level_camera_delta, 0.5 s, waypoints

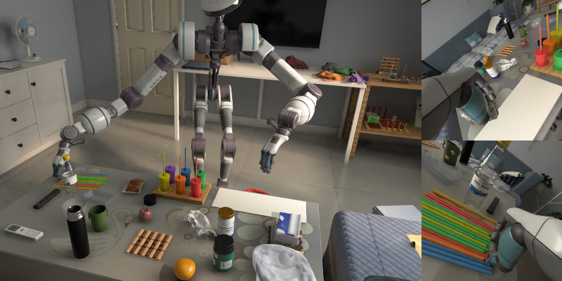R -796 959 1570, -2 100 -7, -20 -7 -98, 0, tips 24 45 134, 27 72 136, 9 54 93. L 298 747 1366, 0 100 0, 60 0 80, 21, tips 21 -37 153, 30 -79 155, 6 -79 155. Camera 967, 1 41 91, 100 -3 0

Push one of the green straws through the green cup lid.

R507502500500500500501t500499499i499500500m500501500 L500500500500500500501t500500500i500500500m500500500
